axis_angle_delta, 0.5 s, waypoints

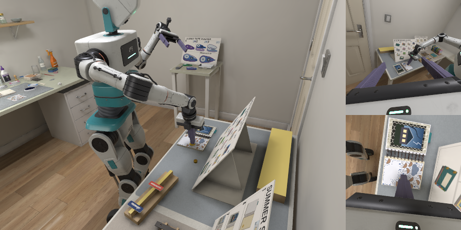R 467 -110 27, 5 20 -98, 97 -24 0, 0. L 313 314 416, 55 -76 -35, -66 -65 37, 128. Base. Camera 605 -1026 704, -22 85 -49, 97 22 -6

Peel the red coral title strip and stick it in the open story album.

right position: -0.4 -2.5 4.7; rotation: 0.08 -0.01 -1.00 11.4; gripper: 3.3
left position: 0.0 0.0 0.0
base: 0.1 0.0 0.0
